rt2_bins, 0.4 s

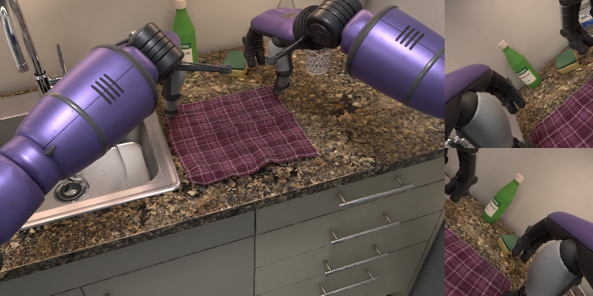R 1077 -97 67, 29 3 -96, 93 22 29, 84, tips 23 23 218, 42 133 219, 11 133 219, -17 70 116, -37 68 104. L 1053 165 68, 29 2 -96, -96 5 -29, 83, tips 24 -24 218, 41 -133 219, 11 -133 219, -17 -71 115, -38 -68 104. Camera 113 202 713, 73 -13 -67, -21 -98 -4

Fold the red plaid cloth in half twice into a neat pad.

0 81 123 142 125 162 129 139 130 132 128 128 128 128 128 128 128 128 128 128 128 128 128 80 124 143 125 162 128 139 130 125 128 128 128 128 128 128 128 128 128 128 128 128 128
